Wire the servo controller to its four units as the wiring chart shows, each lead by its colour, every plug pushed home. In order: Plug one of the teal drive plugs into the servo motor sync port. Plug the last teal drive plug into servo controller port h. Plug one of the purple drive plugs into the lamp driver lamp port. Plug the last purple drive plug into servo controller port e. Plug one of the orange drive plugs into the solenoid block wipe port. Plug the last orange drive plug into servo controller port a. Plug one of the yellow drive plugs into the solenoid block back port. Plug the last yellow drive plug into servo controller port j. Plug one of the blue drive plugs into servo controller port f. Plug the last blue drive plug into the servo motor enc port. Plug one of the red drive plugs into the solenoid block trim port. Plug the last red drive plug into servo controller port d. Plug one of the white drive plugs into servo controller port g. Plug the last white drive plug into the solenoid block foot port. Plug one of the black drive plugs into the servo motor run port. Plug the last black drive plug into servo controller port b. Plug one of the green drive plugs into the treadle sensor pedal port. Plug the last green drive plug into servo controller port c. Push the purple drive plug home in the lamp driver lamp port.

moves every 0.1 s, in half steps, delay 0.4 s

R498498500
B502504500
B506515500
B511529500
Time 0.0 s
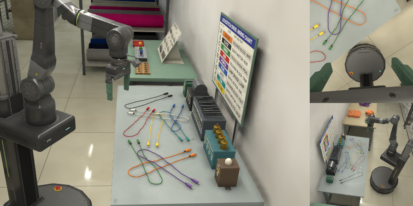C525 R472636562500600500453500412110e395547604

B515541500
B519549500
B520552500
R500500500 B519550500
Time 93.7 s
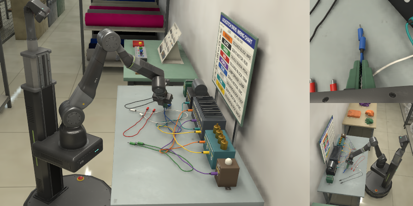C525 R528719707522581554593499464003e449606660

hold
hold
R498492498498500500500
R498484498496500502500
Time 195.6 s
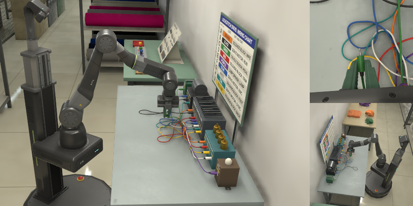C525 R529707654501597524600500495011e448603645

R535498531504578496500
R537498532505576494500
R537498534503574494500
R537498534503568494500
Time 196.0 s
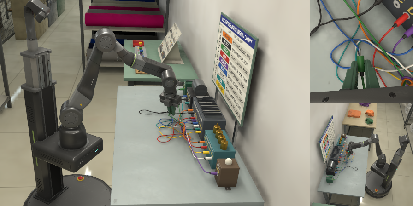C525 R538706662519596522576500434011e447603649

R531496529502552496500
R524498520502538496500
R517496516500524498500
R511498513500516498500
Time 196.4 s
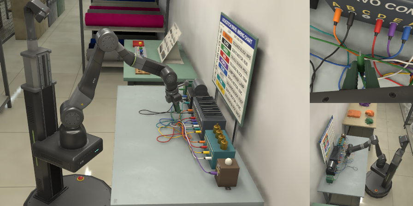C525 R546706668530595511535500406011e448604653

R509498509
R505498507
hold
hold
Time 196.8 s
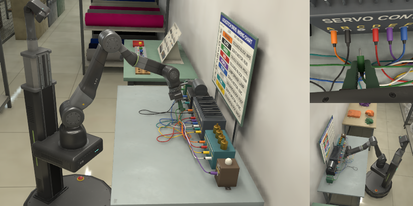C525 R551706673533594503510500401011e451606657

R498498500
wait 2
R497498508
R496498518
R496498526
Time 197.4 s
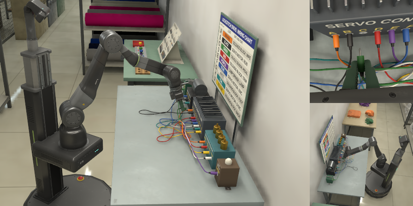C525 R552706674534594503508500400011e452607659

R495498528
R496498526
R496498520
R502502504
R507508489
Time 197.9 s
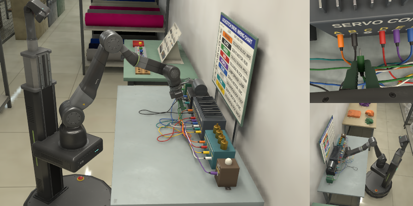C525 R552706678534594503508500400011e452608661

R512514475502502496500
R515518467
R517520469500500496500
R516522475
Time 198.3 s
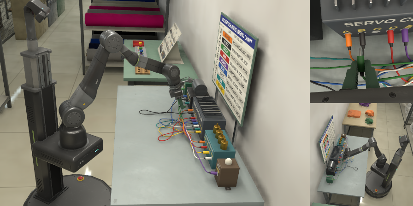C525 R552707681534594503509500400011e453608662

R514520483
R511516489500500498500
R509510495
R504506496
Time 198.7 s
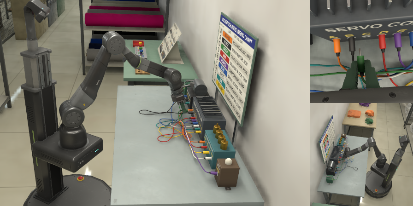C525 R555711675536593503508500400011e456609660

R500502498
hold
hold
hold
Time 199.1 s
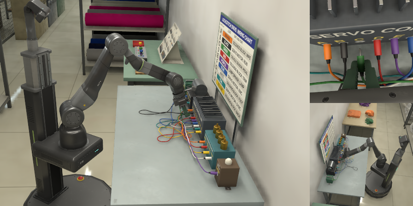C525 R558715673537593503508500400011e459611660

hold
hold
R496496500
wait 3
R504500498500500498500
R510500499
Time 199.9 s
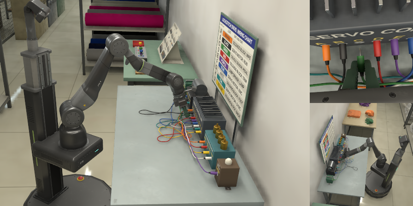C525 R559715673537593503508500400011e459611660

R512500499500500498500
R510498501
R510498501
R512498501
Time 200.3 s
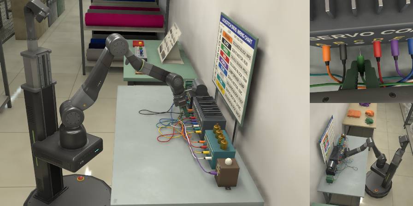C525 R559715673538593503508500400011e460612660

R514498499
R516498502
R516498502
R518498502
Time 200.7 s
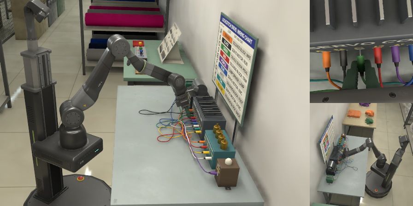C525 R562716673538593503508500400011e462613660

hold
hold
R502498500
R496498500
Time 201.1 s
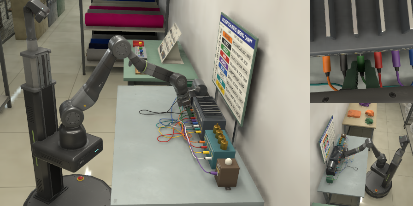C525 R564716673537593503508500400011e463614661

hold
hold
R496496498500500500510
hold
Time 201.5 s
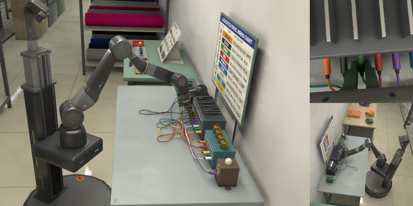C525 R565716673538592503508500400011e463615661

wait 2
R496496500
hold
R498496500
R494486499
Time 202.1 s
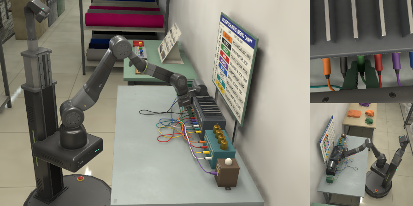C525 R565716673538592503508500400021e463614661

R488474497
R481456484
R479446466
R484452434
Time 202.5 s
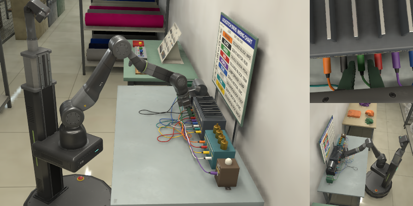C525 R564715673538592503508500400021e463614661

R491468405500500502500
R499482387500500504500
R503490382
R505496380500500502500
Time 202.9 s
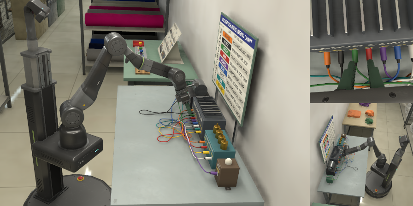C525 R561706668539592503508500400021e457610658

R507498380500500502503
R507500380498502504500
R507500380
R507498382500500502500
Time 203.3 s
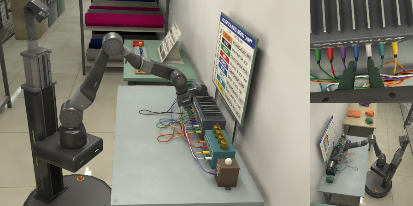C525 R561702643537593503508500400021e456607648

R505500382500500502500
R505500380500500502500
R507500380500500504500
R507500382
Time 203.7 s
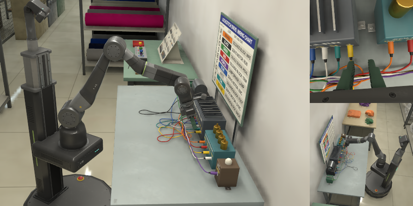C525 R563703617535594503508500400024e460609637

R507500382498500502500
R509500382498500502500
R511502383
R513504383500502502500
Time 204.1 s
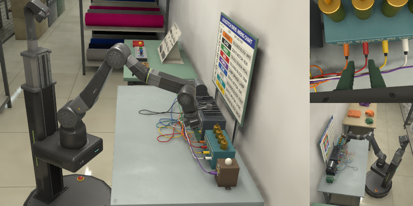C525 R564703590532595503508501400024e465614625

R517504385
R520508397498500502500
R520508414
R518506439
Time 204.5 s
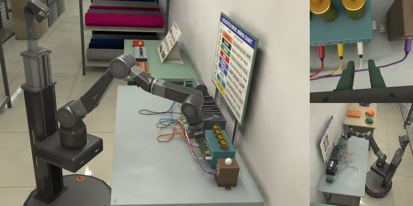C525 R567704561530595503508501400024e473626609

R511504465
R505500486
hold
R498498502500500500500
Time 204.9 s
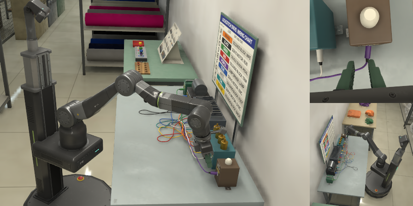C525 R571706541529596502508500400024e481640597

hold
R500500502500500500505
R504508502
R508516503
R510524503
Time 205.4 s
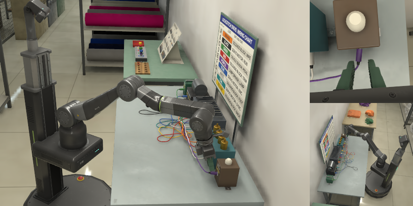C525 R572706540529596502508500400024e482642596

R512526503
R510524503
R504520500
R500512500
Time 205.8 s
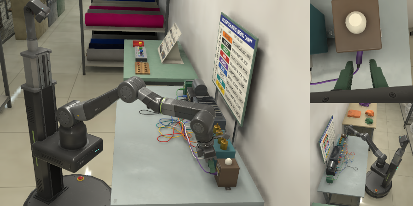C525 R573709540529596502508500400029e483644596

R500506500500500500470
R500502502
hold
hold
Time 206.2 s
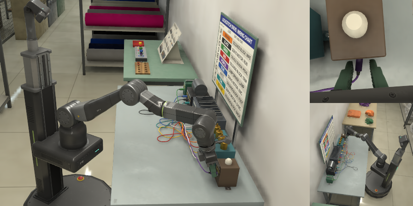C525 R575714540529596502508500400029e485647595

hold
hold
hold
hold
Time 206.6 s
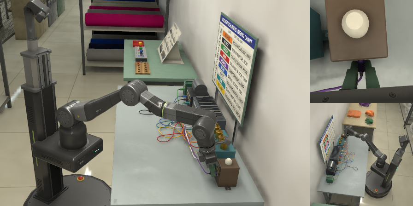C525 R575715540529596503508500400011e485647595

R502498500
R504498500500500500500
R508498501
R512498501
R512498501
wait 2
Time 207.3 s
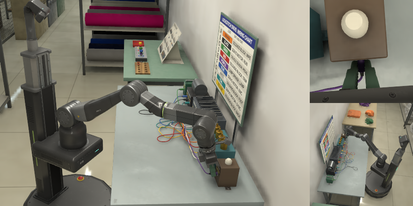C525 R575715540528596503508501400011e486648595

hold
R506498501
R500498500
R498498500
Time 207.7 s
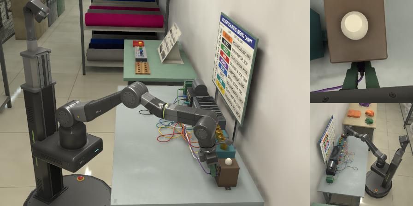C525 R576715540527596503508501400011e487650595

hold
hold
R500498500500500500510
hold
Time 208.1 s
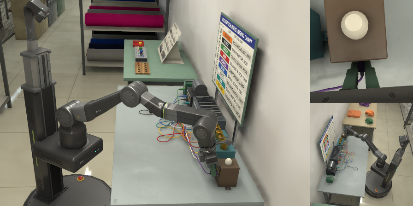C525 R576715540528596503508501400011e486649595

hold
hold
hold
hold
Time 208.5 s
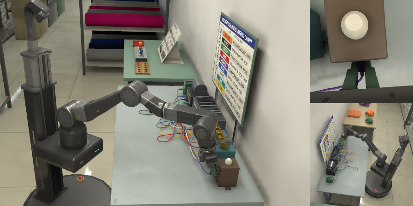C525 R576715540528596503508501400011e486648595

R496492502
R492482501
R484464500
R474442500
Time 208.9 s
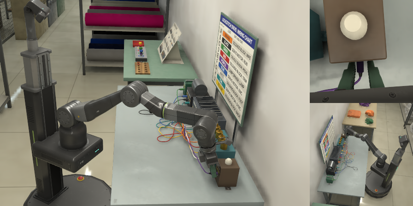C525 R576715540528596503508501400021e486648595

R458424498
R442414495
R430410493500500500539
R424414495
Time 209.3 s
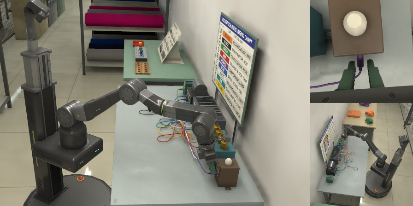C525 R573709540528596503508500400021e484646595

R426424495500500500500
R432436494
R446452497
R464470499
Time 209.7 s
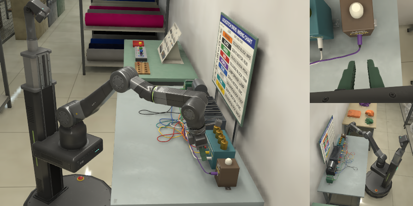C525 R560691539529596503508500400021e474632597

R480484498
hold
R498498502
hold
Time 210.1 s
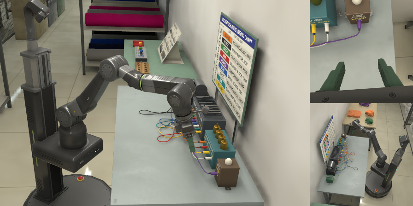C525 R547678538529596502508500400060e463621600

hold
hold
hold
R500498504
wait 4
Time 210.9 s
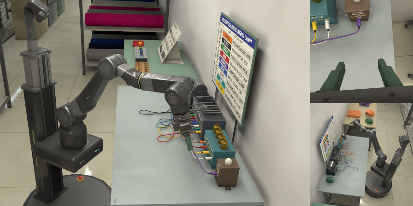C525 R546677538529596503508500400060e461619600

hold
hold
hold
hold
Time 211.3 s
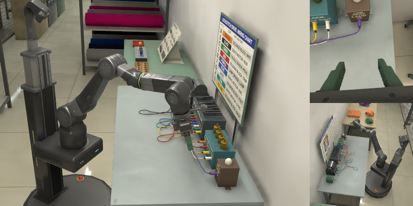C525 R546677538529596503508500400060e461619600

hold
hold
hold
hold
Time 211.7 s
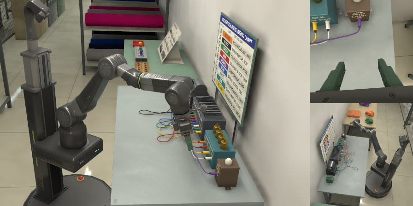C525 R546677538529596503508500400060e461619600

hold
hold
hold
hold
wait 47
done
